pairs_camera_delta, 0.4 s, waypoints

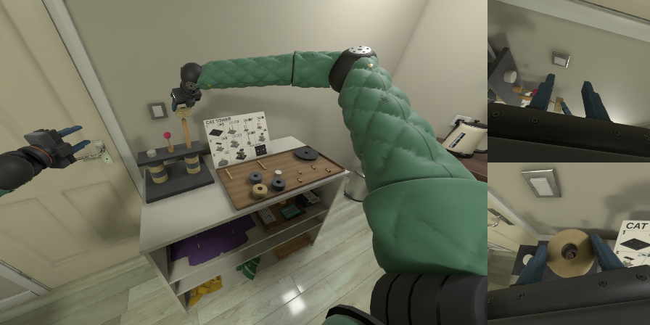R -285 -256 752, -51 24 83, 73 -38 56, 68. L -567 -93 565, 6 -57 82, 1 -82 -57, 44. Base. Head -22 34. Camera 1467, 1 -82 -57

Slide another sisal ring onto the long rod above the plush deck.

R: position x=-7 y=+98 z=+69 grip=-9 | L: position x=+0 y=+0 z=+0 | head pan=+0.1 tilt=+0.0
